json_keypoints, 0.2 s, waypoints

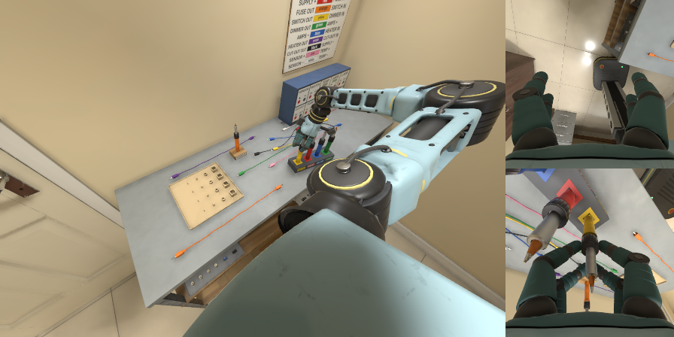R 282 -607 137, 21 11 -97, -41 91 2, 20, tips 19 -18 132, 19 19 131, -19 7 129, -19 -7 129. L 391 269 328, 0 0 -100, 0 -100 0, 112, tips 19 66 131, 19 -66 131, -19 -66 131, -19 66 131. Base. Head -52 50. Camera 100 -62 618, 40 -51 -76, -78 -62 0
{"right": {"points": [256.7, -620.9, 253.6, 290.5, -625.5, 136.8, 274.2, -589.0, 137.5], "thumb": [18.6, -17.6, 131.5], "index": [18.6, 18.6, 131.5], "middle": [-18.6, 7.4, 128.5], "ring": [-18.6, -6.6, 128.7]}, "left": {"points": [390.8, 268.6, 447.6, 390.6, 202.8, 327.6, 390.5, 334.5, 327.6], "thumb": [18.6, 66.1, 131.0], "index": [18.6, -66.1, 131.0], "middle": [-18.6, -66.1, 131.0], "ring": [-18.6, 66.1, 131.0]}, "base": [0.0, 0.0, 0.000], "head": [-0.901, 0.864]}

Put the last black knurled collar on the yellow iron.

{"right": {"points": [254.8, -618.2, 253.6, 287.9, -634.7, 137.0, 279.0, -587.4, 137.7], "thumb": [18.5, -23.1, 130.5], "index": [18.6, 23.6, 130.5], "middle": [-18.6, 14.9, 128.5], "ring": [-18.6, -15.1, 128.7]}, "left": {"points": [390.9, 268.5, 447.6, 390.6, 202.6, 327.6, 390.5, 334.3, 327.6]}, "base": [0.0, -0.1, 0.000], "head": [-0.899, 0.865]}
